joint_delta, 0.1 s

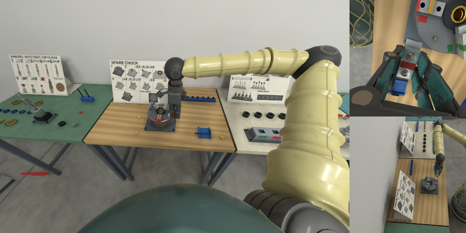R joints 115 50 77 128 -74 -86 9, 558 -140 1006, 0 0 -100, 92 -40 0, 25. Torso joints 575. Base. Head -15 45. Camera 129 -22 1426, 68 -18 -71, -26 -97 0

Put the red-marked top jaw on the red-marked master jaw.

R513474491478513513694487 B500500500 E501500
